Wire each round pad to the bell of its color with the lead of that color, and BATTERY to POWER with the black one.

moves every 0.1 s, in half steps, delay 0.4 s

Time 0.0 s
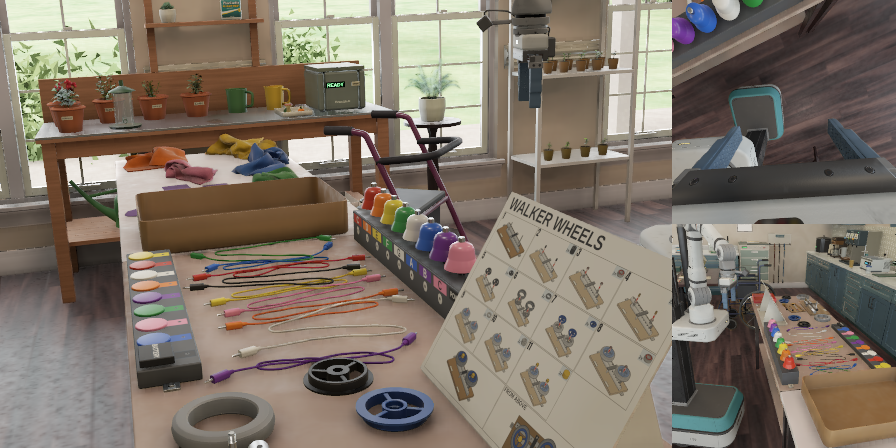C515 R591549644501600499505501600110e651460580

hold
B501500498
B502500492
B504500483
B506500471
B508500460
R501500503 B511500450
B513499439
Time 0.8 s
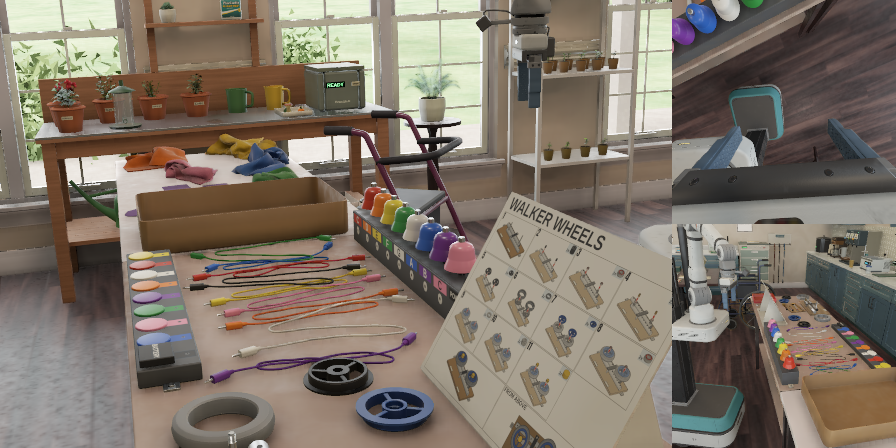C515 R591549645501600499506501600110e650460580

B514499429
B515499421
B517498412
B520497405
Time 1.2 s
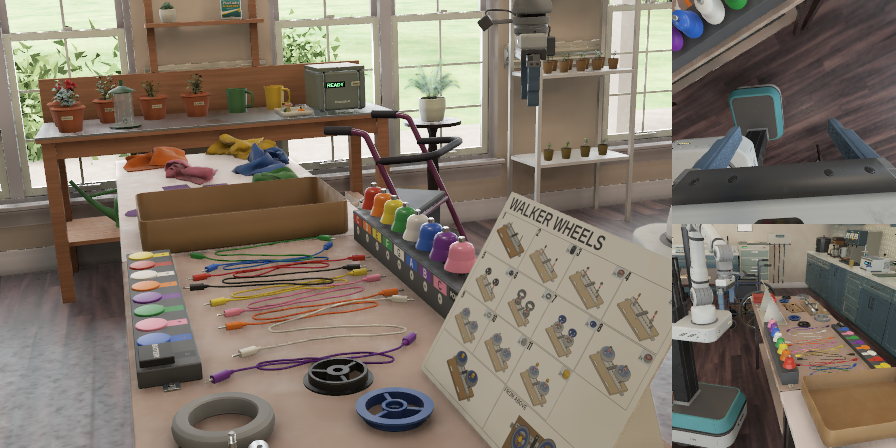C515 R594549653501600499515501599110e646460582

R499502502 B521497397
R503500499 B521497392
B523495390
B522495388
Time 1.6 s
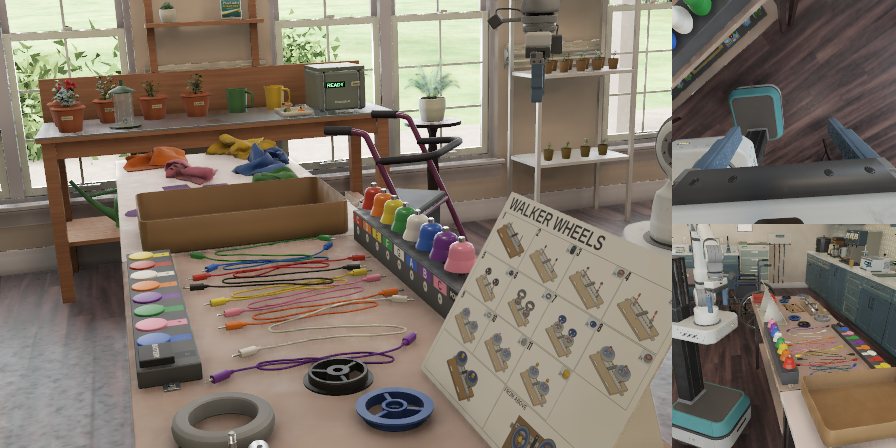C515 R602549666500600499531501595110e641460587

R500500500500502500500 B521496385
B522492388
B525490398
R498506510 B520495408
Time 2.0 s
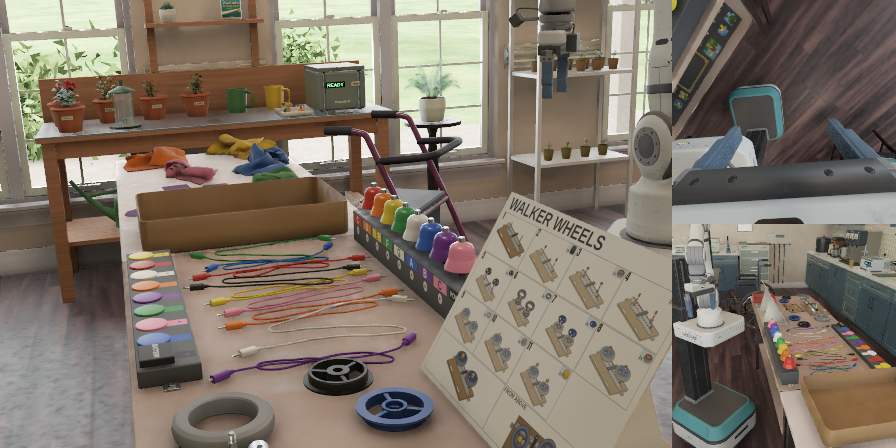C515 R616550681500600499553501584110e636460595

B521493410
B523488422
B518493431
B516494430
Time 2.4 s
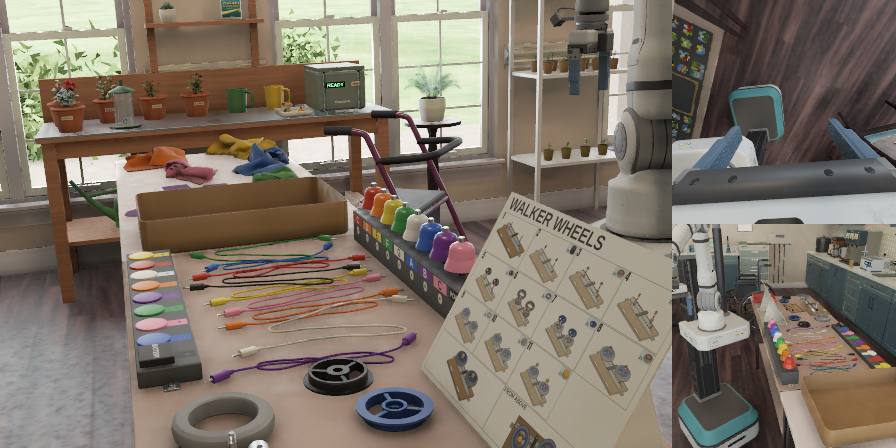C515 R640550691500600499577501564110e633460604

B517489439
B514490445
R496500498 B512492446
B512489450
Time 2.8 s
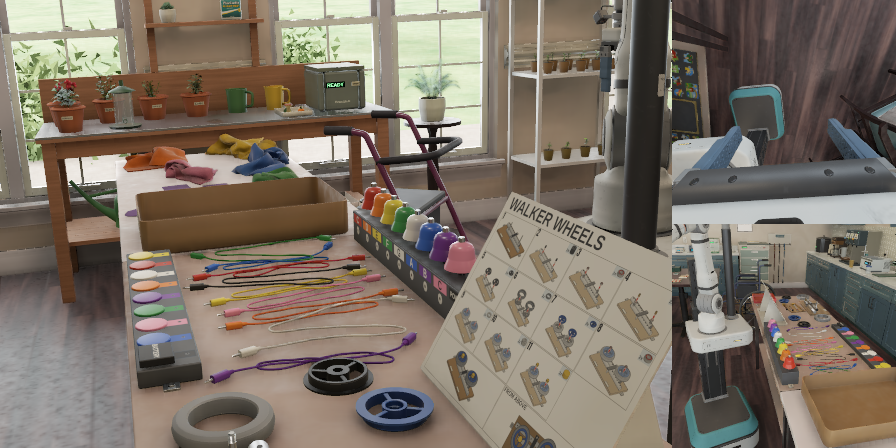C515 R662548697500600500591500542110e632460614

B509488457
B505490462
R495494491501498498500 B504489466
B503488474
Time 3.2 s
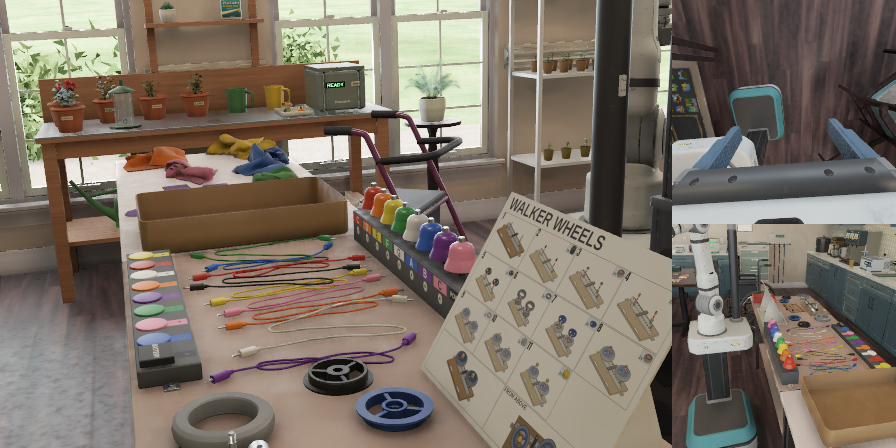C515 R672549699500600500595500530110e633460621

B501488482
hold
R497498497
hold
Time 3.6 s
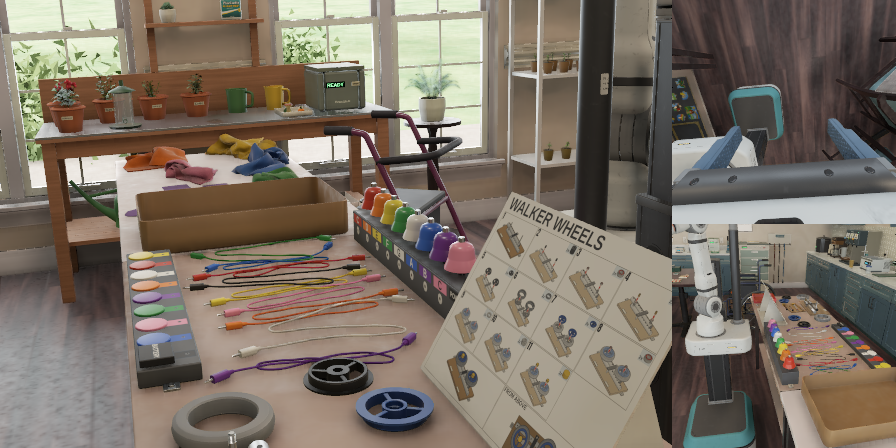C515 R679550699500600499597501524110e633460624

hold
hold
hold
hold
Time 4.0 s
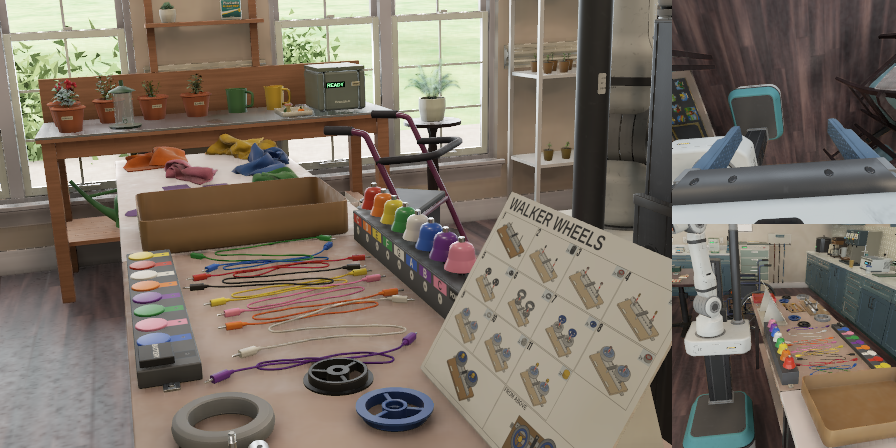C515 R680549698500600499597500522110e633460623

hold
R500484500500500500460 B500500500
R498468499500500500460
R486456492497500501460
R470454484495498502500
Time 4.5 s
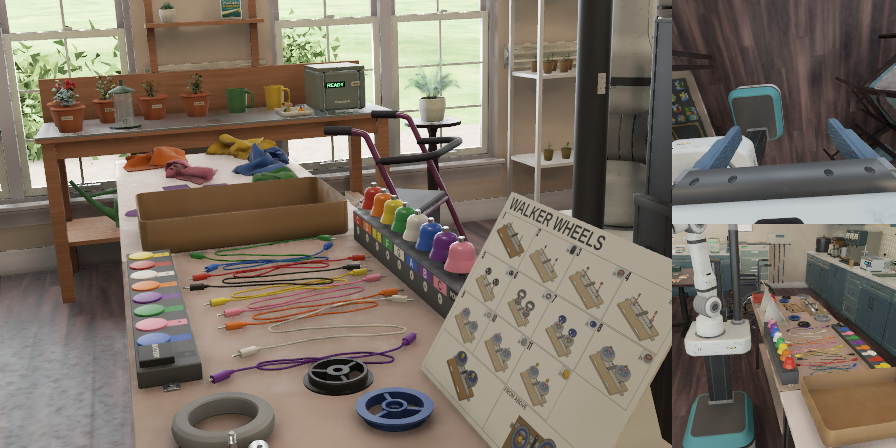C515 R680549698500600499597500522110e633460623

R444476473492494503460
R423502462488490503460
R411520454486484502460
R406526452486482502467
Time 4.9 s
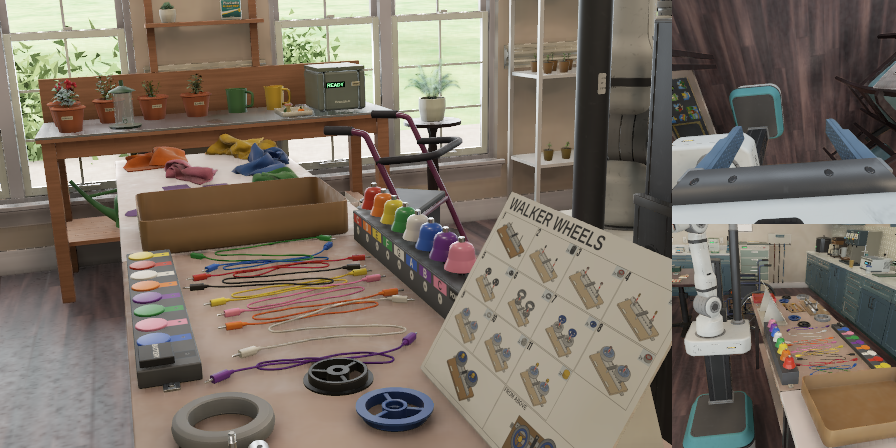C515 R677541696499600497597501523092e631460620

R404528451486478502500
R404526451486476502500
R404526451484470502500
R404526451482466501500
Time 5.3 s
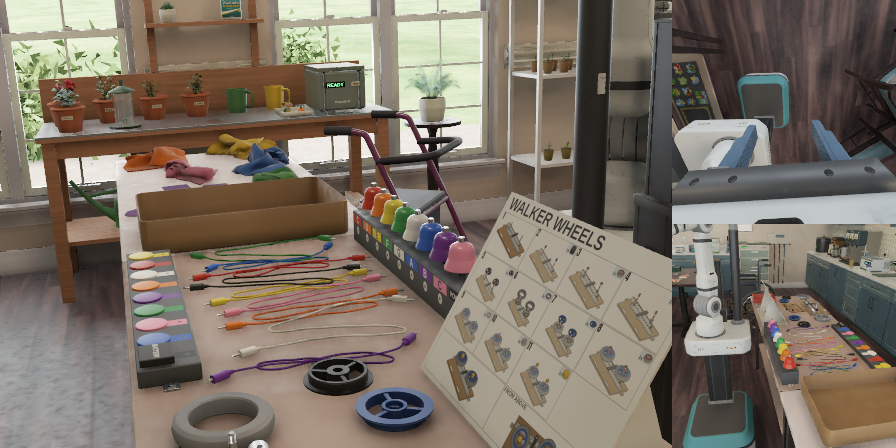C515 R661543689499599489595505531060e627460611

R404528451481462498500
R406528452482458496500
R406526452481454494500
R406524452479452493500
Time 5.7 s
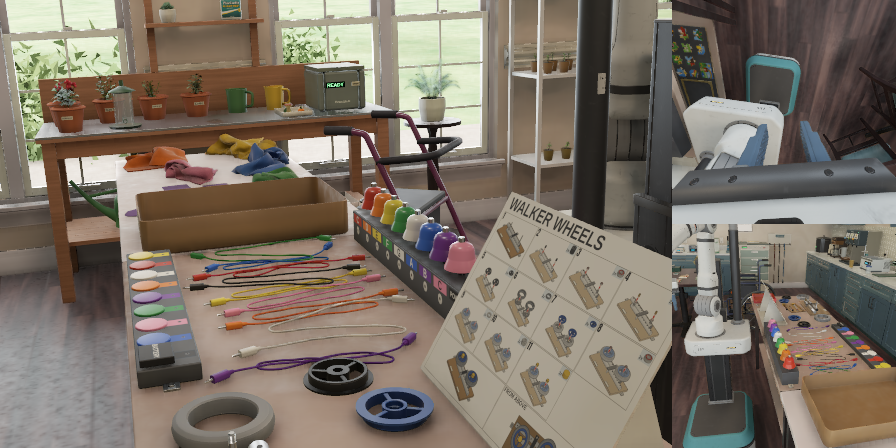C515 R641549678502598478587509548041e628460603

R407526452478448490500
R409526453480446487500
R409526453481446483500
R408524455482446481500
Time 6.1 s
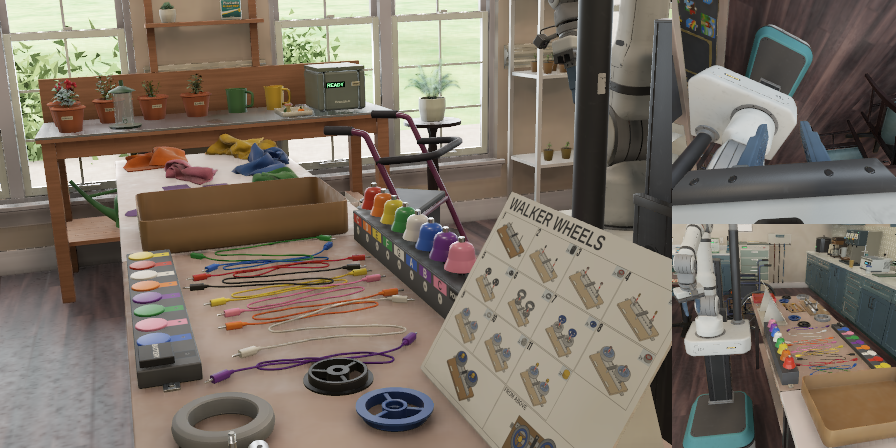C515 R621554667515593468568513572041e633460605

R409524458485450480500
R407524459489452480500
R407524459492456479500
R405526458496462481500
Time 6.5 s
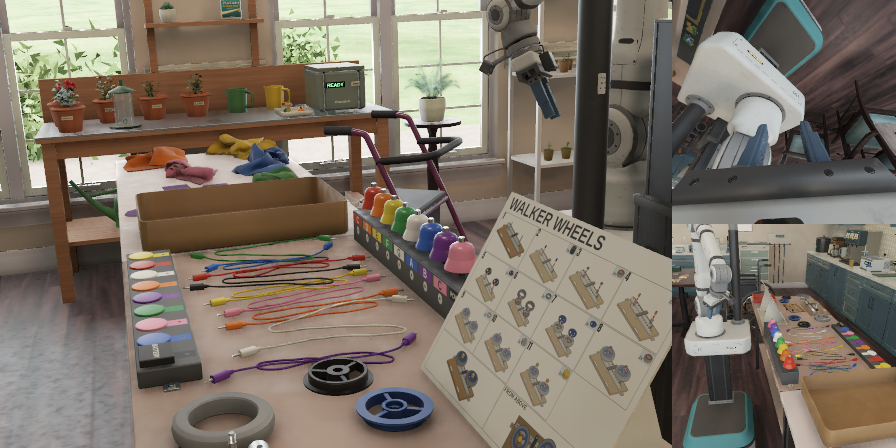C515 R602559657540585466538519591041e628460618

R404526460499466482500
R404526460502470486500
R404526460505474489500
R402526459506476492500
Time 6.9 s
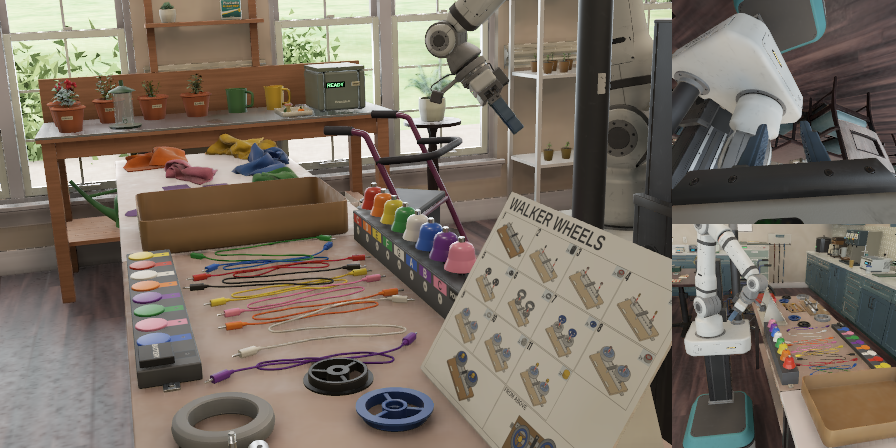C515 R583564648563575478508521597041e608462627

R400526458507480494500
R400528458506482496500
R400528460508484497500
R400528460509486500500
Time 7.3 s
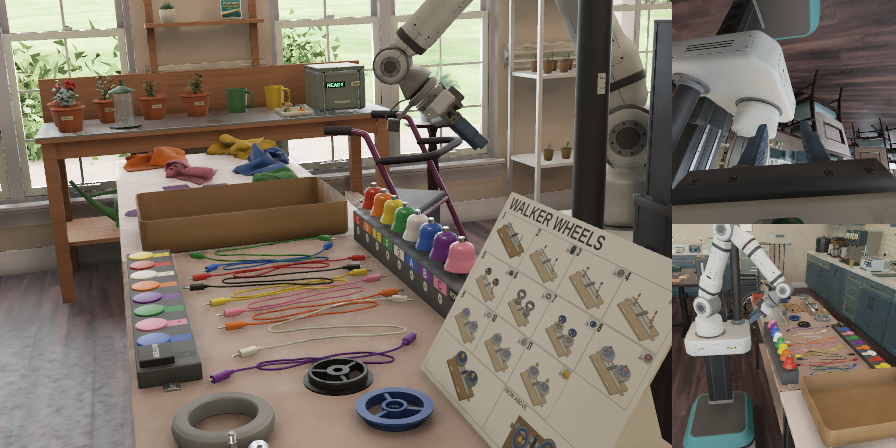C515 R564569640574568495489519598041e587469626

R400528458510490502500
R400530458509492504500
R399530457508492506500
R399530457508492508500
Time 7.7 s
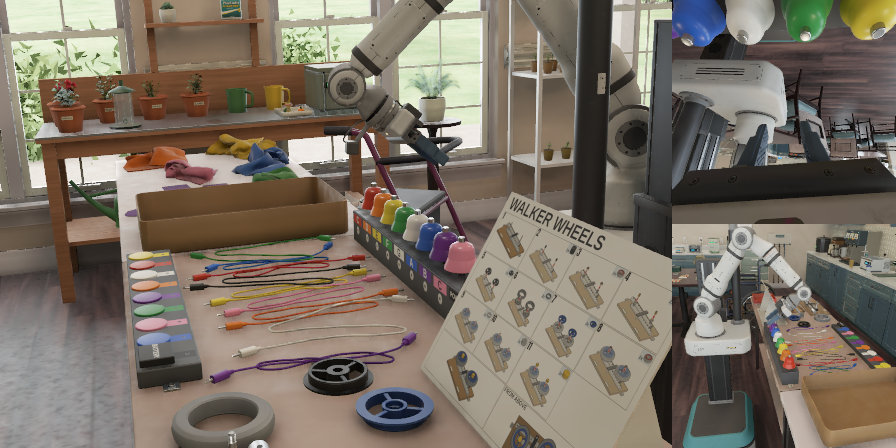C515 R543575631576565509477514596041e569479620

R404530460509494510500
R413534464506496511500
R433550473502498510500
R455564482501498507500
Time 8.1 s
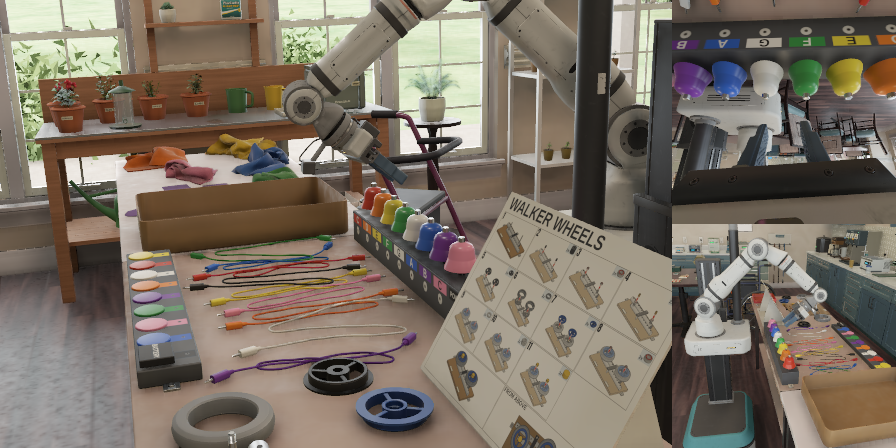C515 R522581622573566519470506595041e555492613

R477560492
R492544499
R499522502
R500508500499500502500
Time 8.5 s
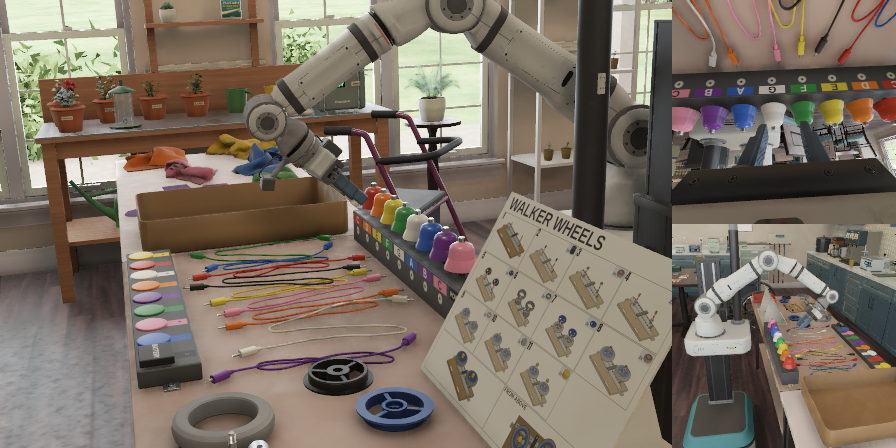C515 R506590615568570523467501594041e546504609

hold
hold
R508508501500500500483
R514518502500498500500
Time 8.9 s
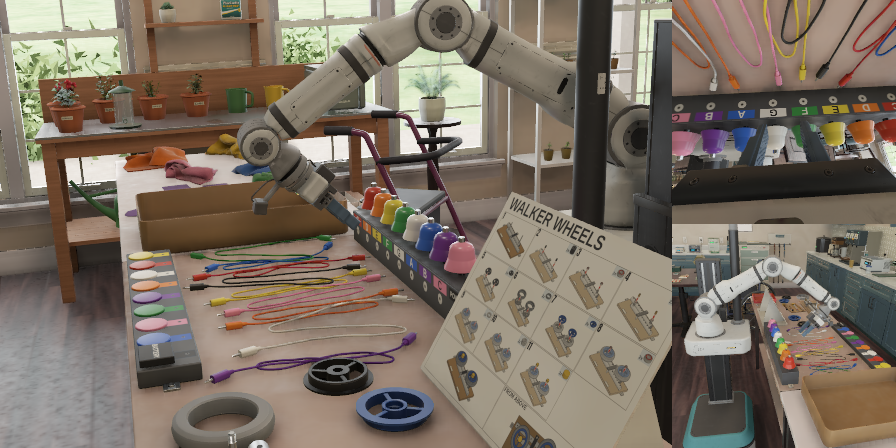C515 R504597614567570524466500594041e544507608

R521536503500496500500
R523554503
R526572505501498498500
R526578505501496498500
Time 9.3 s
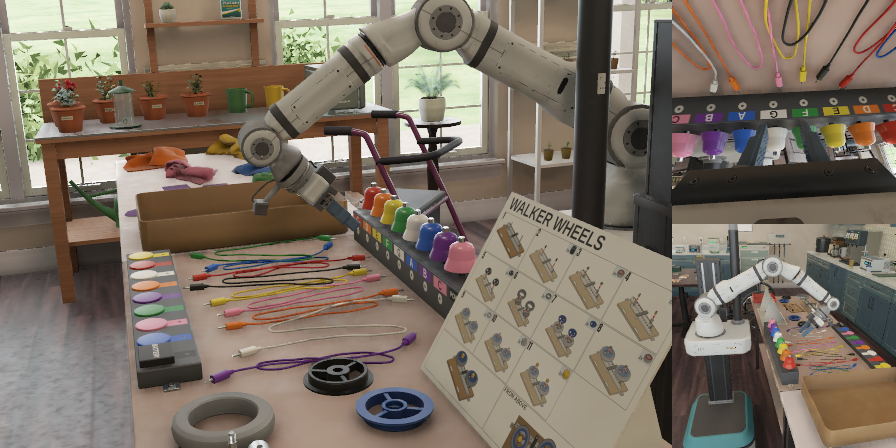C515 R505599614567571524466500594038e544507608

R522576505
R517568505500498500500
R513550506
R507530503
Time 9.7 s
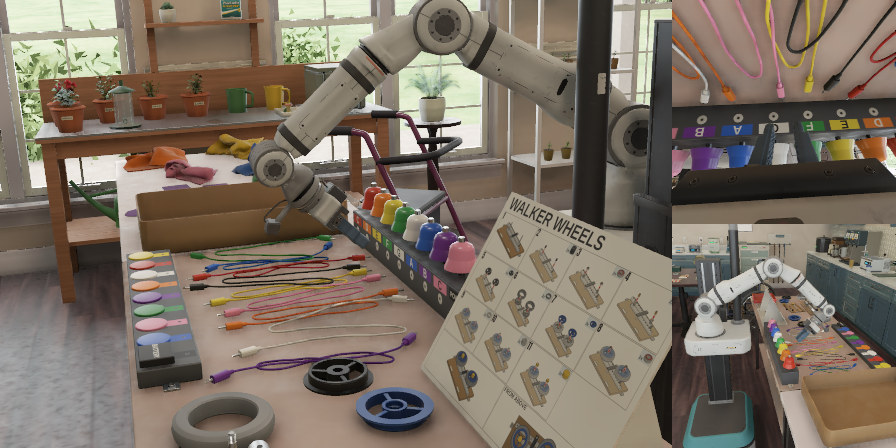C515 R510611615567570526464500593024e542511608

R504514502
hold
R499506502500500500476
hold
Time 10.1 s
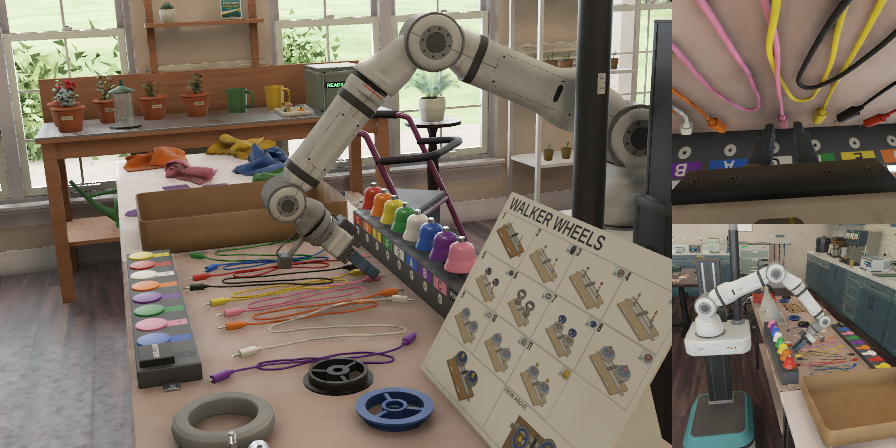C515 R514624616567570527463500593024e539516607

hold
hold
hold
hold
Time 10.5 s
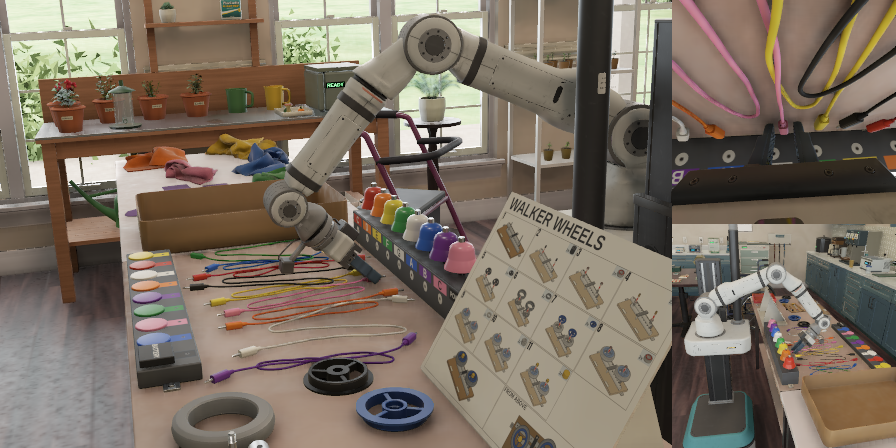C515 R514625616567569527463500593023e539517607

hold
hold
R498490499
R495474496499500502500
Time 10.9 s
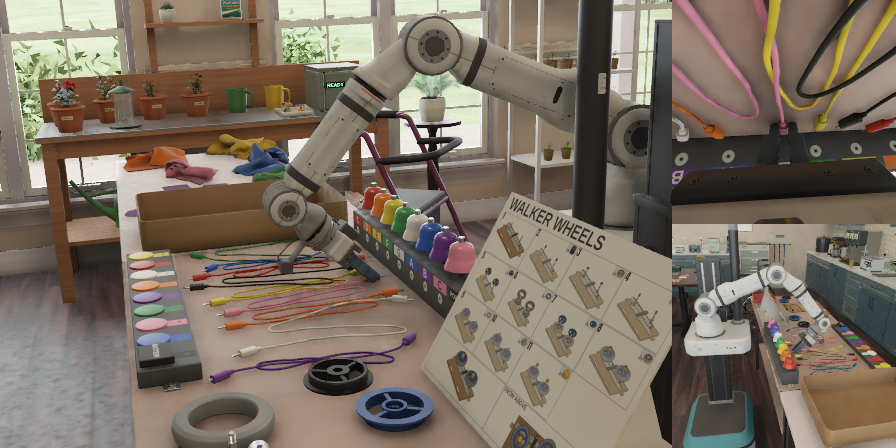C515 R514625616567569527463500593011e539517608

R495452482499504502500
R499442467499506502500
R507456440498508504500
R519476419499510502500
R526492402500510500500
R526496396500508500500
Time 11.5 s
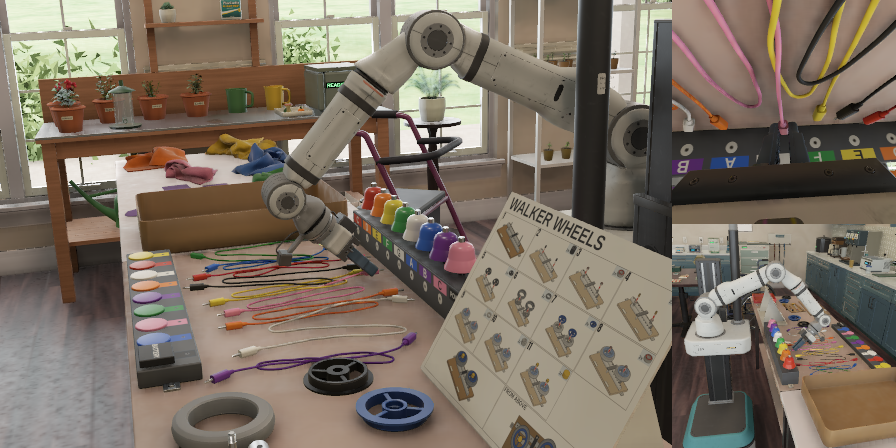C515 R513618614567570525464500593011e542511606

R530498393498508499500
R530498393499508497500
R528498397500506496500
R528498403500502496500
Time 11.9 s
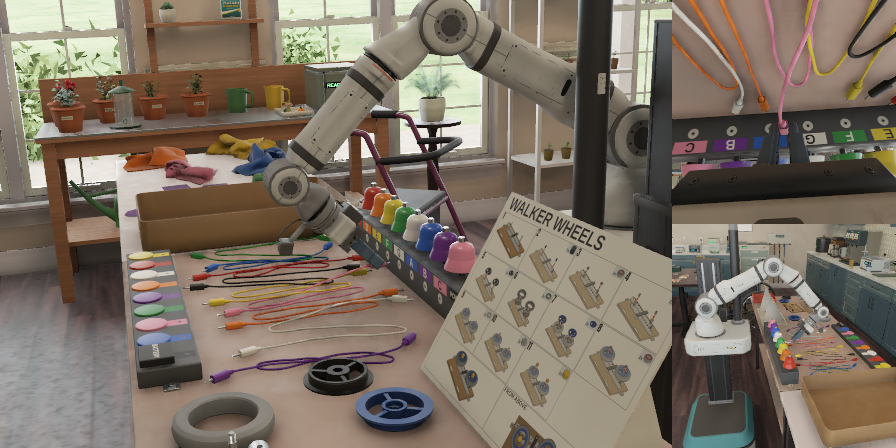C515 R517613596567571521470500595011e545508597

R527506424
R526518450501498498500
R521526477
R516526494
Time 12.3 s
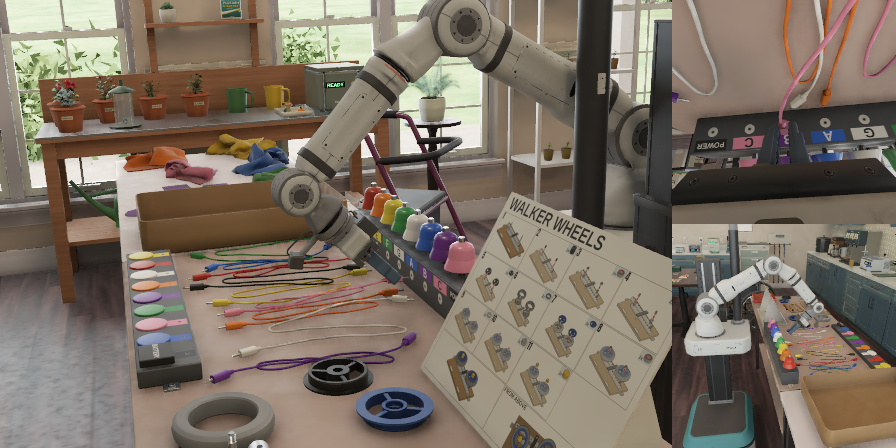C515 R523613574569570519474500597011e548509586

R508516501
hold
hold
hold
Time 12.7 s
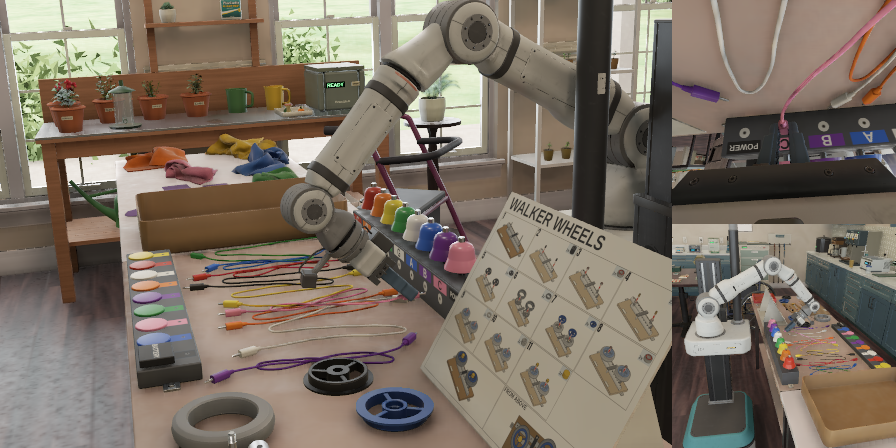C515 R528617565570569520473499596011e549512581

R509498504
R517500505
R518500504
R514500504
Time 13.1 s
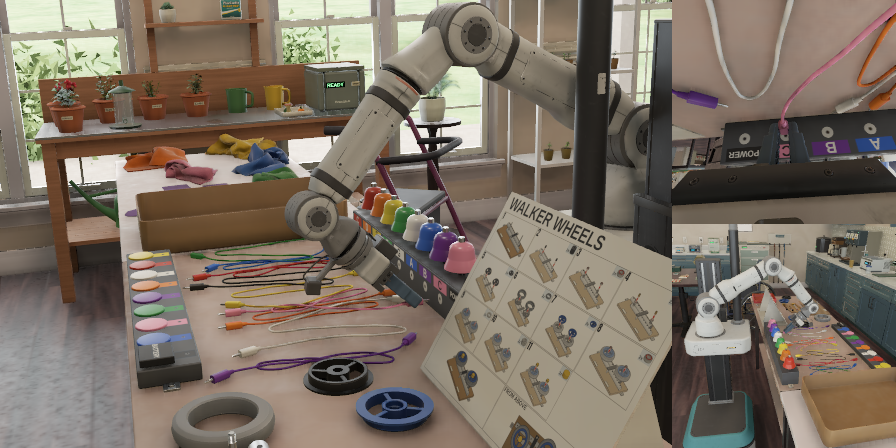C515 R529618565570569520473500596011e549512581

R509500504
R509500504
R512500503
R512498503
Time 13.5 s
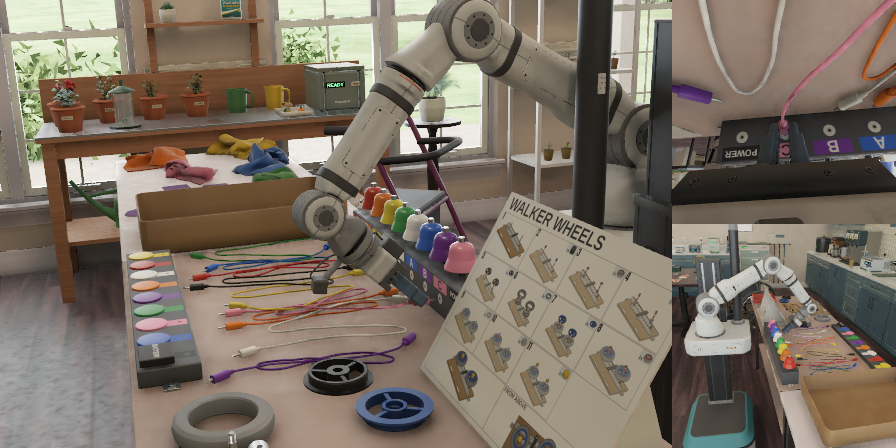C515 R532618566570569520473500596011e550510581

R508498501
hold
R504500502499500497500
hold
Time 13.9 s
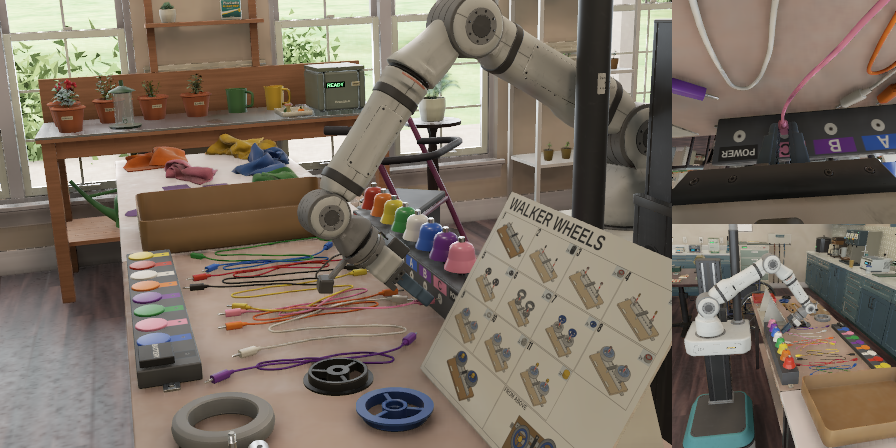C515 R534618566569569520473500596011e551508581

hold
R510498502
R514498504501500498500
R514498504
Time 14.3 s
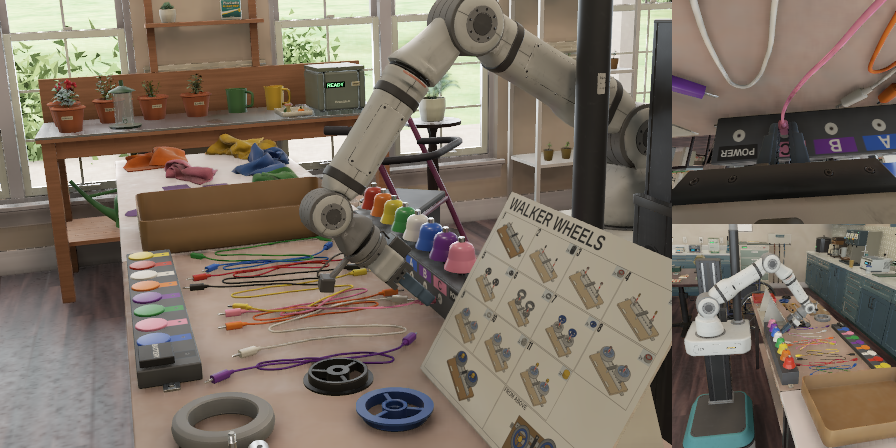C515 R534618566570569519473500596011e551508581

hold
hold
R515498505
R522498505
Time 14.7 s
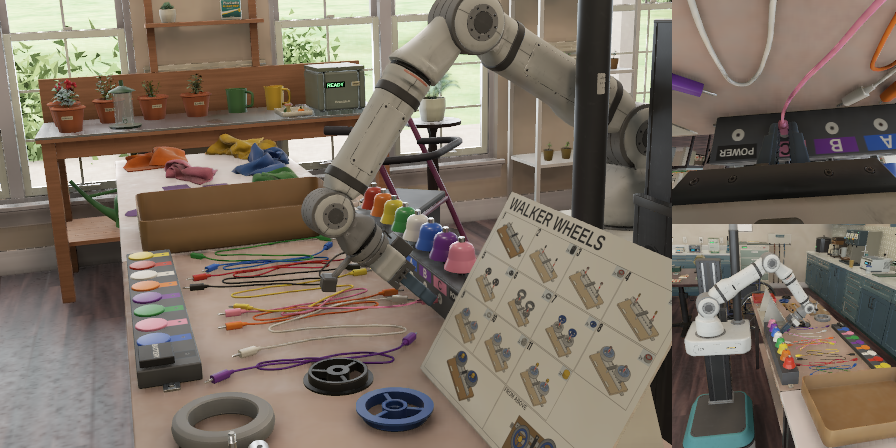C515 R535618567569570519473500596011e551507582

R522498505502500495500
hold
hold
hold
